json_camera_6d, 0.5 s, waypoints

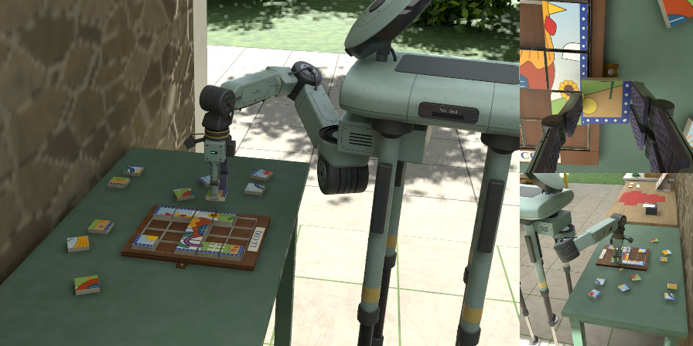R -115 41 1754, -3 91 42, 12 -41 90, 49. Base. Camera 1676, 2 -91 -41
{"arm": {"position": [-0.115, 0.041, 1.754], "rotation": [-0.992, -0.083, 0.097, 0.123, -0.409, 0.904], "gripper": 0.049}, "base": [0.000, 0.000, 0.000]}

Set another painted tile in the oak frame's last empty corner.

{"arm": {"position": [-0.042, 0.086, 1.708], "rotation": [-0.985, -0.089, 0.147, 0.171, -0.396, 0.902], "gripper": 0.039}, "base": [0.000, 0.000, 0.000]}
